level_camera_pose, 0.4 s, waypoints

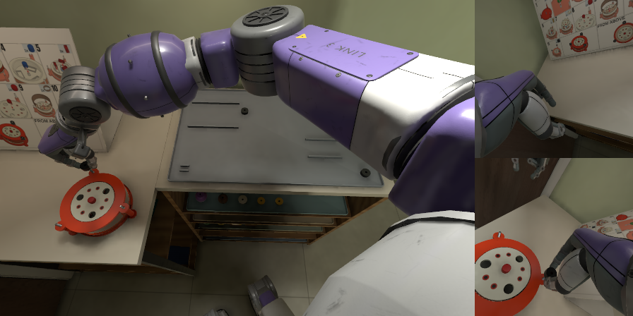R -350 442 243, -5 100 0, -100 -5 -2, 9, tips 15 29 124, 16 59 125, 7 45 62, -10 44 55. L -568 402 38, 0 100 0, 63 0 -77, 22, tips 15 -21 124, 15 -72 125, 6 -43 74, -10 -40 66. Base. Head -29 60. Camera 535, 0 86 51, 100 0 0
R412611311495600500400495498009t500500500i500500500m500500500r500500500 L358600260500600500563500423022t500500500i500500500m500500500r500500500 B500500500 E500500

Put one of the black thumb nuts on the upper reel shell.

R412611311494600499400494497000t501515496i502486495 L358600260500600500563500423021i500501500
